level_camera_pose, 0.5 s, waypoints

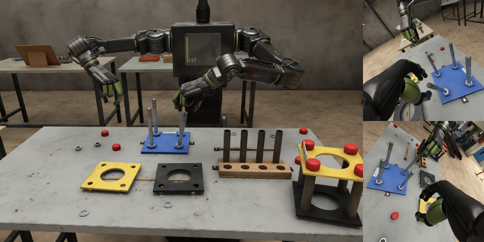R -276 337 1012, 0 100 0, 90 0 -43, 35, tips 15 22 124, 24 72 125, 7 72 125, -10 40 66, -21 39 60. L 12 361 972, -18 96 23, 98 19 -2, 35, tips 15 -22 124, 24 -72 126, 6 -72 125, -10 -40 66, -22 -39 60. Base. Camera 1359, -1 39 92, 100 3 0
R431584503500600500590500457035t500500500i500500500m500500500r500500500l500500500 L503590493482596523598519498035t500500500i500500500m500500500r500500500l500500500 B500500500

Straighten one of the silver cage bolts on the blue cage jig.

L501595494483596523598518498025t500496500i500507500m500506500r500499499
